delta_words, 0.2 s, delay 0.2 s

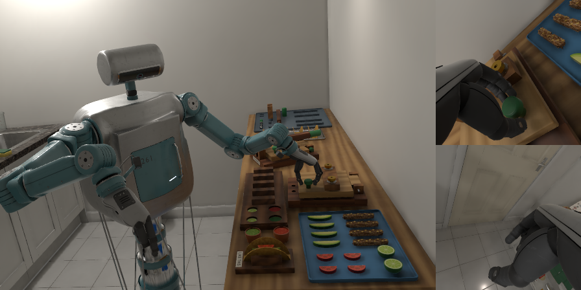R -205 458 745, 13 99 10, 55 1 -84, 29, tips 15 17 124, 15 77 125, 6 43 74. L 279 643 1389, 0 100 -1, -100 0 8, 35, tips 15 -22 124, 24 -72 126, 7 -72 125. Base. Camera 734, -3 31 95, 99 11 0

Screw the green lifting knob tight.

R down 1 close 1t500500500m500500500 L left 1 near 2 tipaway 1 ccw 30 open 1t500499500i500500500m500500500 B500500500
